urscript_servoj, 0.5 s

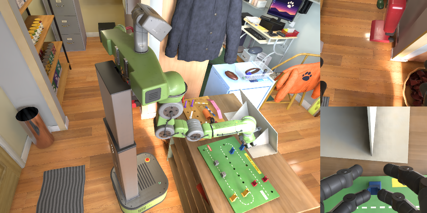R joints 22 -4 68 38 159 93 -131, 613 -380 96, 42 -4 -91, -15 -99 -2, 26, tips 18 -21 146, 18 21 147, -18 12 144, -18 -12 143. L joints 84 -15 88 65 129 138 -146, 138 678 314, 8 49 -87, 99 -17 0, 126, tips 18 74 147, 18 -74 147, -18 -74 147, -18 74 147. Torso joints 743. Base. Camera -280 -704 1093, 38 61 -70, 88 -47 6
servoj([0.3853, -0.0777, 1.1846, 0.6674, 2.7809, 1.6189, -2.2878]) # right
rq_move(202) # right
set_thumb([0.018, -0.021, 0.146]) # right
set_index([0.018, 0.021, 0.147]) # right
set_middle([-0.018, 0.012, 0.144]) # right
set_ring([-0.018, -0.012, 0.143]) # right
servoj([1.4719, -0.2614, 1.5300, 1.1379, 2.2583, 2.4161, -2.5451]) # left
rq_move(0) # left
set_thumb([0.018, 0.074, 0.147]) # left
set_index([0.018, -0.074, 0.147]) # left
set_middle([-0.018, -0.074, 0.147]) # left
set_ring([-0.018, 0.074, 0.147]) # left
set_torso([0.743])
set_base([0.000, 0.000, 0.0000])

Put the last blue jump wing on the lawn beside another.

servoj([0.3860, -0.0771, 1.1855, 0.6668, 2.7795, 1.6215, -2.2898]) # right
rq_move(223) # right
set_thumb([0.018, -0.016, 0.147]) # right
set_index([0.018, 0.016, 0.147]) # right
set_middle([-0.018, 0.013, 0.147]) # right
set_ring([-0.018, -0.013, 0.147]) # right
set_base([0.000, 0.000, 0.0001])
